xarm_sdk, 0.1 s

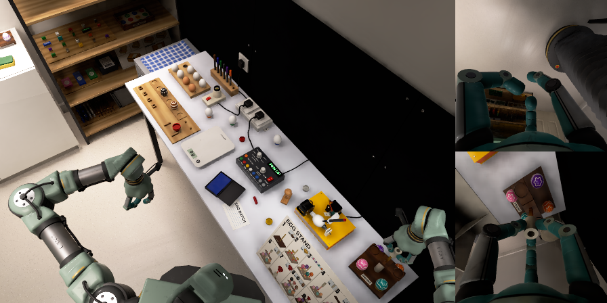R 419 -576 213, 0 -1 -100, -18 -98 0, 18, tips 0 -17 146, 14 8 146, -15 9 146. L 419 300 267, 0 0 -100, -1 -100 0, 10, tips 0 0 147, 16 -10 109, -16 -10 108. Base. Camera -91 -97 1362, 57 11 -81, 19 -98 0
right.set_servo_cartesian([418.6, -576.1, 213.1, 179.7, -0.2, -10.2])
right.set_gripper_position(107)
right.move_thumb(0.0, -17.0, 145.6)
right.move_index(14.5, 8.1, 146.3)
right.move_middle(-14.7, 8.9, 146.0)
left.set_servo_cartesian([419.2, 299.6, 267.1, 179.8, -0.1, -0.4])
left.set_gripper_position(58)
left.move_thumb(0.0, 0.3, 147.1)
left.move_index(16.3, -9.9, 108.5)
left.move_middle(-16.5, -9.7, 108.3)
base.move(0.0, 0.0, 0.0)

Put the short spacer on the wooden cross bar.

right.set_servo_cartesian([419.5, -575.6, 205.6, 179.1, -0.4, -10.1])
right.set_gripper_position(19)
right.move_thumb(-1.0, -10.0, 142.6)
right.move_index(5.2, 3.8, 142.0)
right.move_middle(-3.0, 2.6, 140.0)
left.set_servo_cartesian([419.3, 299.7, 267.1, 179.8, 0.0, -0.4])
left.set_gripper_position(59)
left.move_thumb(0.0, 0.1, 146.7)
left.move_index(16.4, -10.0, 108.4)
left.move_middle(-16.6, -9.8, 108.2)
